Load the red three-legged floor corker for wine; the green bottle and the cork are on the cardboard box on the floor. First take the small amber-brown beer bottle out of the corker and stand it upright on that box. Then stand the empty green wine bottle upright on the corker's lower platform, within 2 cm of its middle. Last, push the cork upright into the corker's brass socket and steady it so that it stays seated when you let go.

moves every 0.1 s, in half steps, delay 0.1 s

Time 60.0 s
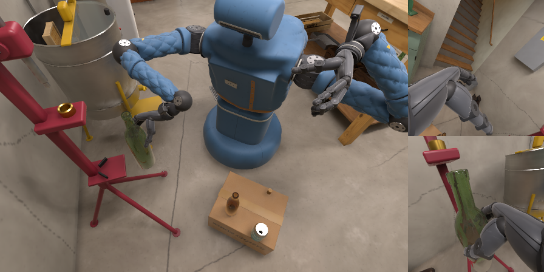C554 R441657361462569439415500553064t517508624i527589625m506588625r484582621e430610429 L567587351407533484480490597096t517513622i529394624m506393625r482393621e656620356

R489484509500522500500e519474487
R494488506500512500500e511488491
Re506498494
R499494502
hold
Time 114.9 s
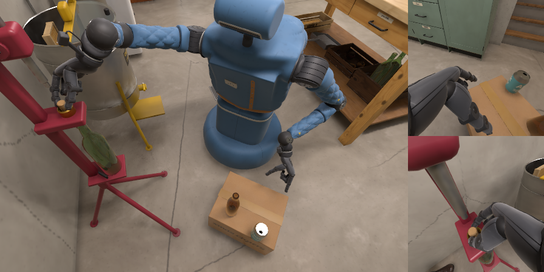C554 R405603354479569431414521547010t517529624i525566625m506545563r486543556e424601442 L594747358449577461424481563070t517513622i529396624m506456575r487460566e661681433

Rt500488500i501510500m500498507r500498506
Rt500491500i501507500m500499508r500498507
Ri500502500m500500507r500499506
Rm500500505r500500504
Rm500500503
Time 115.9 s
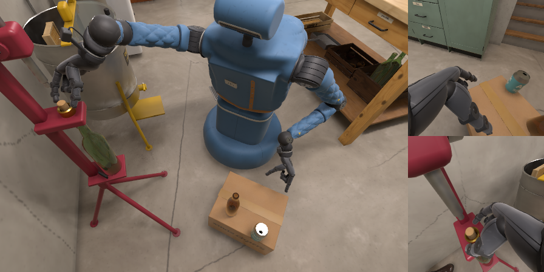C554 R407601357479569431414521547033t517512624i527581625m506543574r487540566e424599445 L594747358449576461424481563070t517513622i529396624m506456575r487460566e661681433

R538476557t500493500i500507500e497470541
R545484563t500488500i501512500e494480542
R549484569t500484500i501516500
R546484566t500483498i501516499
R534486549t501488498i501511499e499490523
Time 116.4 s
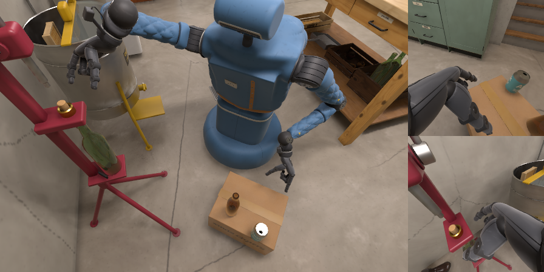C554 R418597372479569431414521547053t516499624i528594625m506543575r487540567e423592456 L594747358449577461424481563070t517513622i529396624m506456575r487460566e661681433

R520492528e503486516
R509496511
hold
hold
hold
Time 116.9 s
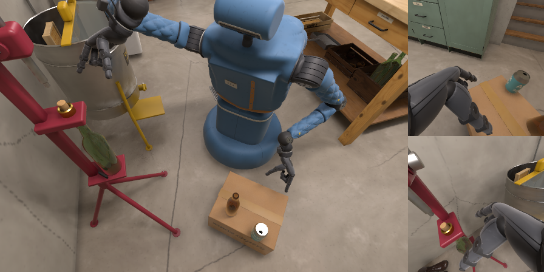C554 R422596379479569431414521547071t517487622i529605624m506543575r487540567e422590461 L594747358449577461424481563070t517513622i529396624m506456575r487460566e661681433

R501496503
hold
hold
hold
hold
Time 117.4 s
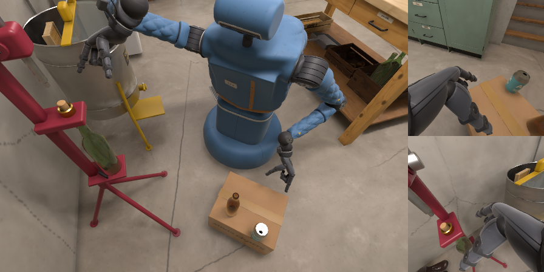C554 R422595379479569431414521547071t517487622i529605624m506543575r487540567e423590461 L594747358449577461424481563070t517513622i529396624m506456575r487460566e661681433

hold
hold
hold
hold
hold
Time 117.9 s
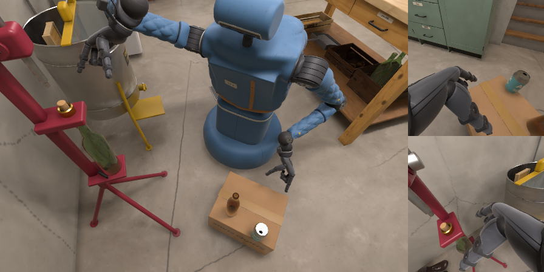C554 R422595379479569431414521547071t517487622i529605624m506543575r487540567e423590461 L594747358449577461424481563070t517513622i529396624m506456575r487460566e661681433

done
